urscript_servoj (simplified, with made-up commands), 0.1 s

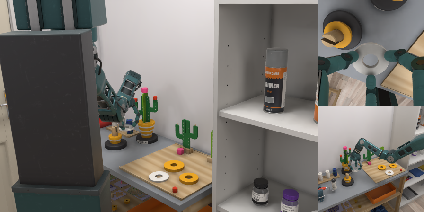R joints 6 39 72 32 -85 130, 624 -3 132, 1 0 -100, -66 -75 0, 51, tips 0 -33 152, 30 17 152, -29 17 152. Torso joints 713. Base. Camera -955 -389 724, 94 14 -30, 13 -99 -3
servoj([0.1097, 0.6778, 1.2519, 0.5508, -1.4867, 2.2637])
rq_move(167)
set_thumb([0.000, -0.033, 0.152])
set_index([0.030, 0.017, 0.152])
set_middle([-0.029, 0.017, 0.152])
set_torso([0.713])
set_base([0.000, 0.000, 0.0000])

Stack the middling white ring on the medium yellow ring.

servoj([0.0110, 0.7556, 1.1355, 0.4600, -1.3591, 2.4173])
rq_move(193)
set_thumb([0.000, -0.025, 0.150])
set_index([0.018, 0.011, 0.148])
set_middle([-0.018, 0.011, 0.148])
set_base([0.000, 0.000, -0.0002])
